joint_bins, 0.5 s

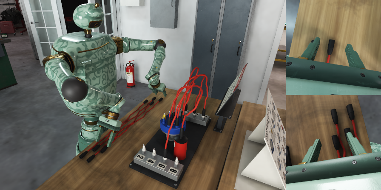R joints 100 31 -130 123 111 -112 44, 334 -268 59, -3 -58 -82, -100 5 1, 64. L joints 93 49 -121 124 101 -120 30, 360 336 59, 3 57 -82, 100 -4 1, 64. Torso joints 339. Base. Camera 897 -833 709, -45 77 -46, 87 50 -2

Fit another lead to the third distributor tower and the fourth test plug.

103 129 134 113 107 124 120 63 110 123 128 115 108 140 123 63 129 128 128 128
